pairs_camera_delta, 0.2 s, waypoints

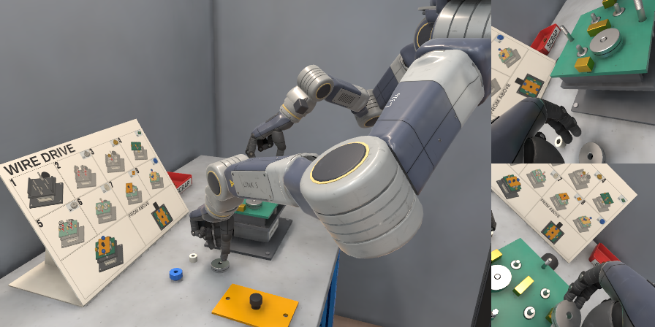R 53 2 964, 0 94 33, -98 -6 17, 31, tips 15 23 124, 24 69 126, 6 68 125, -10 42 56, -22 42 51. L -57 183 803, 0 95 33, 41 30 -86, 38, tips 16 -21 124, 24 -74 126, 7 -73 125, -10 -40 66, -21 -39 60. Base. Camera 486, 0 -94 -33

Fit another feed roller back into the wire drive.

R: position x=-7 y=+25 z=-27 rotation rx=+0.0 ry=+4.8 rz=+1.6 grip=-15 thumb thumb_x=+2 thumb_y=+22 thumb_z=-6 index index_x=-2 index_y=-12 index_z=-3 middle middle_x=-1 middle_y=-9 middle_z=-3 ring ring_x=+0 ring_y=+0 ring_z=+1 little little_x=+1 little_y=-1 little_z=+0 | L: position x=+0 y=+0 z=+0 grip=-1 thumb thumb_x=+0 thumb_y=+0 thumb_z=+0 index index_x=+0 index_y=+0 index_z=+0 middle middle_x=+0 middle_y=+0 middle_z=+0 ring ring_x=+0 ring_y=+0 ring_z=+0 little little_x=+0 little_y=+0 little_z=+0 | base forward=+0 left=+0 turn_left=+0.0
